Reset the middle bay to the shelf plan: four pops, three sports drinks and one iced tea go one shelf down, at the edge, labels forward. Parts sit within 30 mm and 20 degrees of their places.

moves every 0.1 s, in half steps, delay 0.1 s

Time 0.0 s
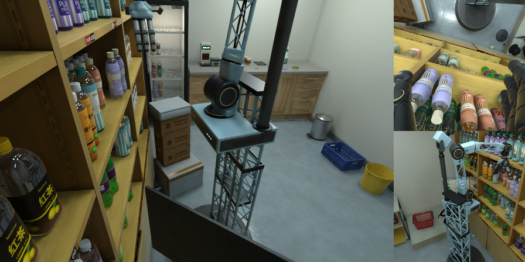C531 R439548526500600500534500406152t500408676i530590678m500590678r470590678e554473516

hold
B497500497
B489500490
B479500480
R506498504 B468501469
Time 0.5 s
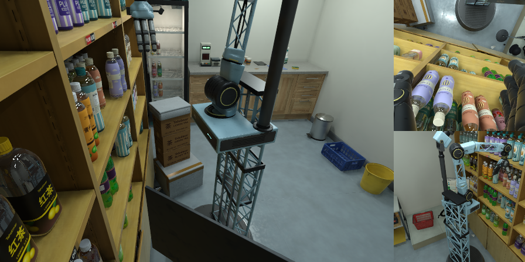C531 R441548528500600501532500405152t500408676i530590678m500590678r470590678e556473516

R506498504 B457502458
B448502450
B441503445
B435504439
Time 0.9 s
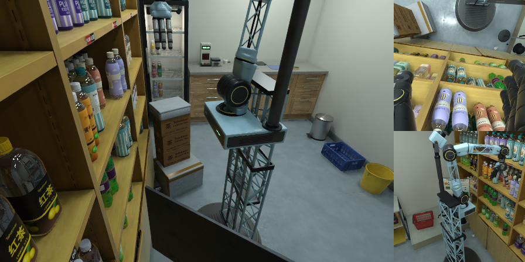C531 R462548547500600500521500402152t500408676i530590678m500590678r470590678e572473520

R502500500 B430504435
B428504434
B428504432
R500500500 B429504433
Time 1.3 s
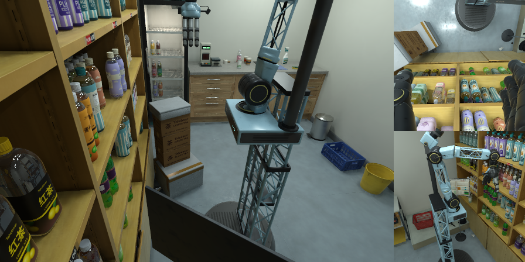C531 R499548569500600500502500400152t500408676i530590678m500590678r470590678e601473523

B432504437
B438504441
B445503448
R496500498 B453502457
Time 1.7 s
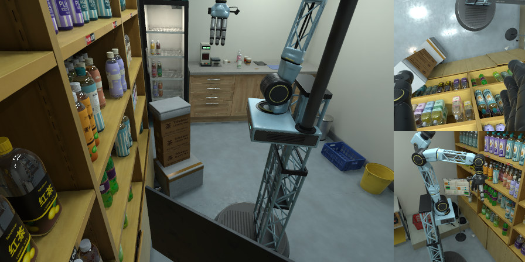C531 R537548584500600500484500401152t500408676i530590678m500590678r470590678e629473520

B462502466
R496500498 B473501475
B485501487
hold
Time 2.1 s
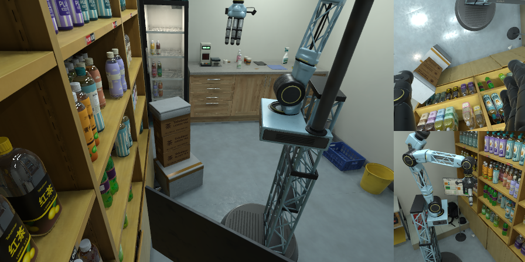C531 R557548588500600500476500403152t500408676i530590678m500590678r470590678e646473516

hold
hold
hold
hold
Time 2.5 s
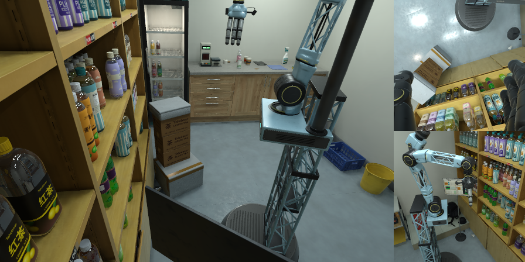C531 R557548588500600500475500403152t500408676i530590678m500590678r470590678e647473515

hold
hold
hold
hold
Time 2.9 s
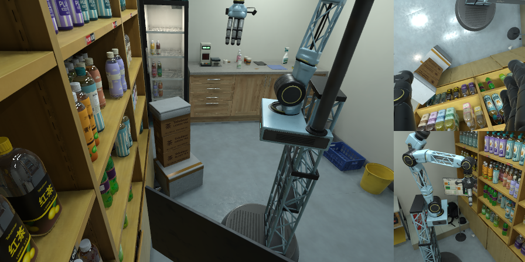C531 R557548588500600500475500403152t500408676i530590678m500590678r470590678e647473515

R500502500
R500512500e500512500
R500526500e500526500
R500540500e500540500
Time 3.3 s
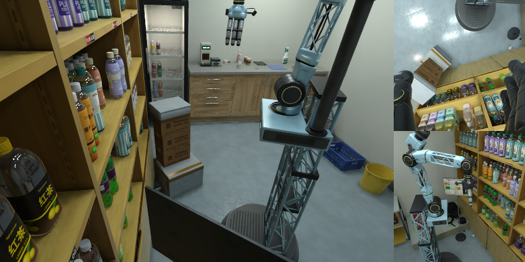C531 R557550588500600500475500403152t500408676i530590678m500590678r470590678e647474515

R500548500e500544500
R500556500e500546500
R500552500e500546500
R500548500e500546500
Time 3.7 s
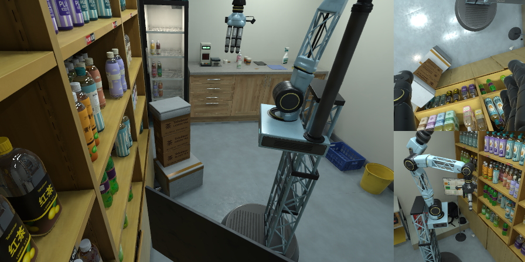C531 R557560588500600500475500403152t500408676i530590678m500590678r470590678e647482515

R500544500e500546500
R500544500e500546500
R500544500e500546500
R500542500e500546500
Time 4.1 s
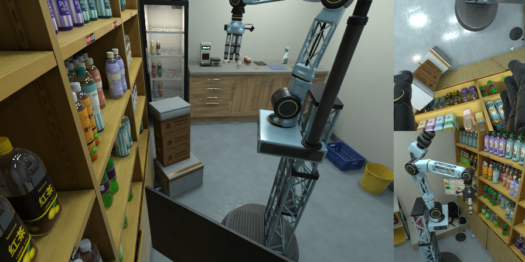C531 R557569588500600500475500403152t500408676i530590678m500590678r470590678e647492515

R500544500e500546500
R500544500e500546500
R500544500e500546500
R500538500e500546500
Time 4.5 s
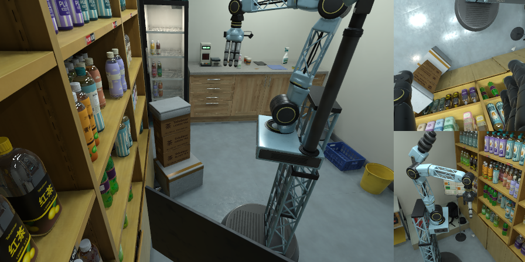C531 R557578588500600500475500403152t500408676i530590678m500590678r470590678e647501515

R500526500e500536500
Re500518500
hold
hold
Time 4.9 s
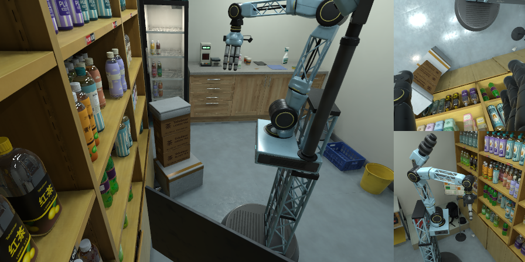C531 R557582588500600500475500403152t500408676i530590678m500590678r470590678e647508515

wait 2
Rr500501500
Ri500507497r500507497
Ri500517491r500517491
Ri500523487r500522487
